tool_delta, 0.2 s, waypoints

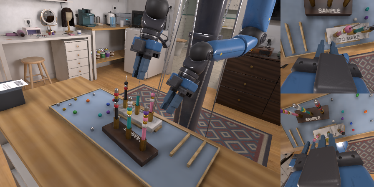R 9 210 562, -20 96 -21, -73 0 69, 14. L 121 314 522, -43 86 -26, -52 0 85, 22. Base. Camera 404, 3 45 89, 100 -7 0

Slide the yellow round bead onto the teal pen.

R499500502500500500498 L500500500500500500500 B500500500
